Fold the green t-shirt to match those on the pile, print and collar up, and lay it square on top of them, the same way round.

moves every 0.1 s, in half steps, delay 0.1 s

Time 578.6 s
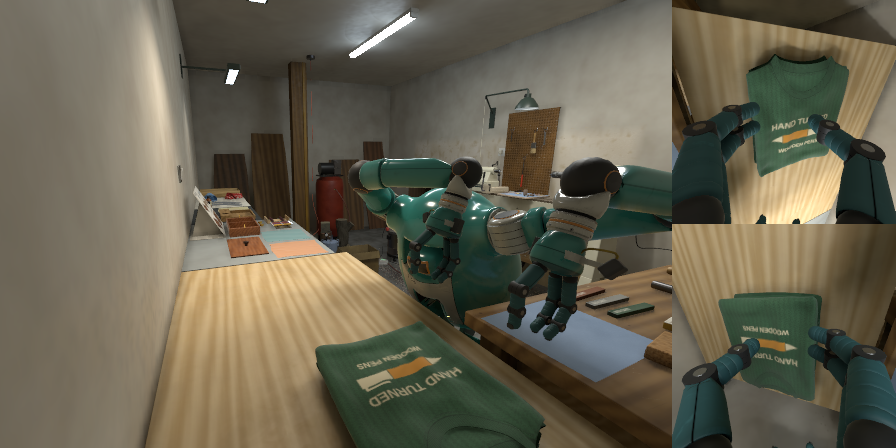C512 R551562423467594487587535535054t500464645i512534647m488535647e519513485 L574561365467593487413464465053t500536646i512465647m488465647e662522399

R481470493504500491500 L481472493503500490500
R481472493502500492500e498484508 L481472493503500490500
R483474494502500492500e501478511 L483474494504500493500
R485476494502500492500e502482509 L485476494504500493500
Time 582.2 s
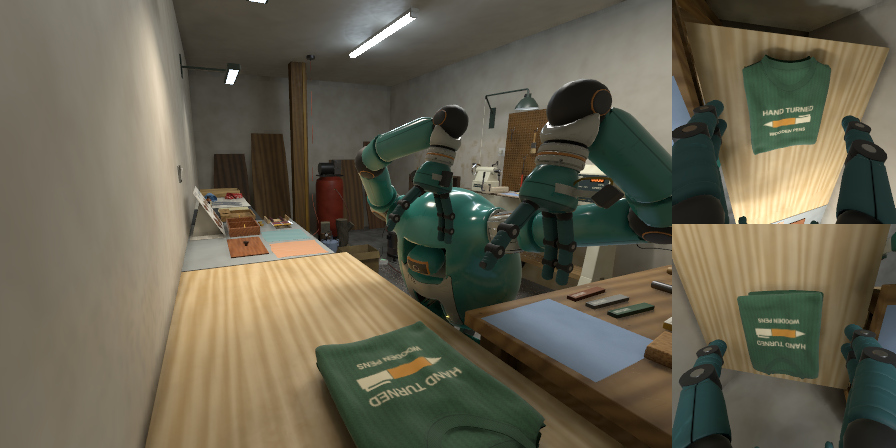C512 R545538420475596490589527536126t500425646i512574647m488574647e524503489 L568538362475596490411473464126t500575646i512426647m488426647e642524388

R500494500 L502496501
hold
hold
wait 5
L500500500499500502500
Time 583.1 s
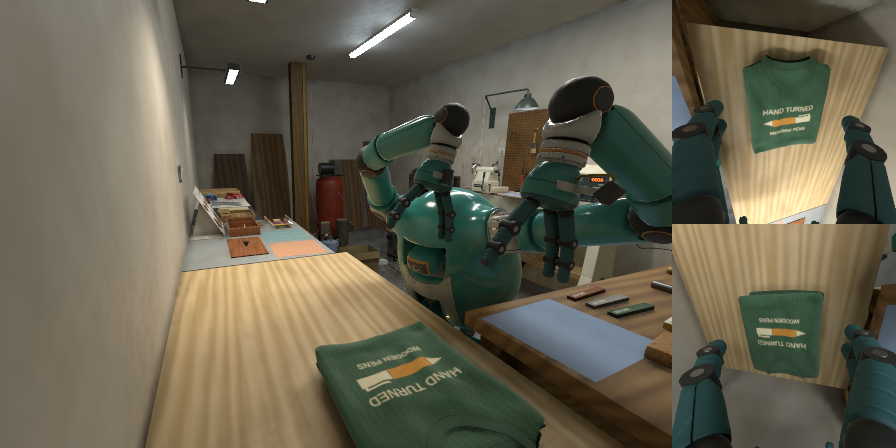C512 R545537420475596490589527536126t500425646i512574647m488574647e525502489 L569537362475596490411473464126t500575646i512426647m488426647e642524388

hold
hold
hold
hold
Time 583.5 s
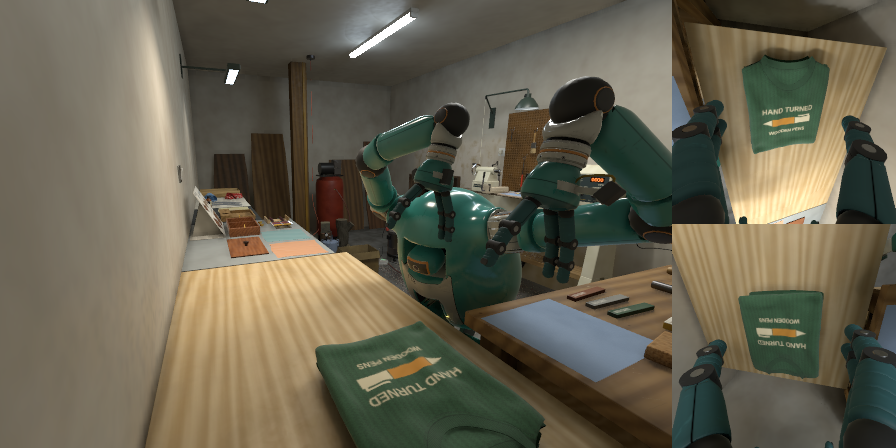C512 R546537420475596490589527536126t500425646i512574647m488574647e525502489 L569537363474596490411472464126t500575646i512426647m488426647e642524388

hold
hold
hold
hold
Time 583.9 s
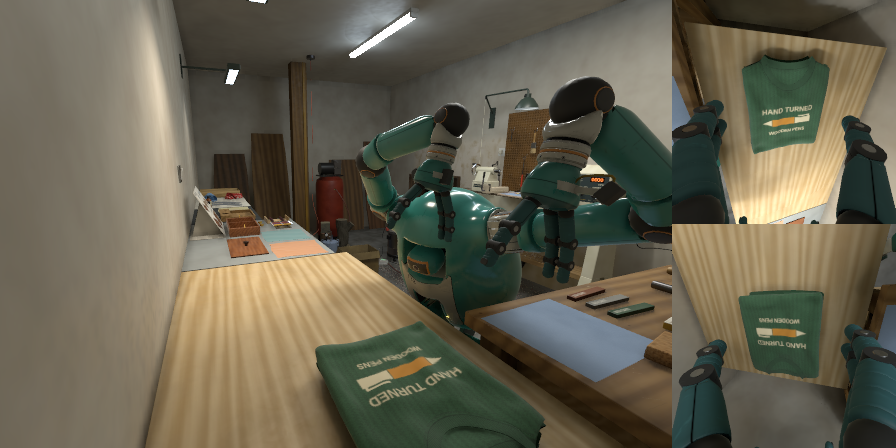C512 R545537420475596490589527536126t500425646i512574647m488574647e525502489 L569537362474596490411472464126t500575646i512426647m488426647e642524388

done
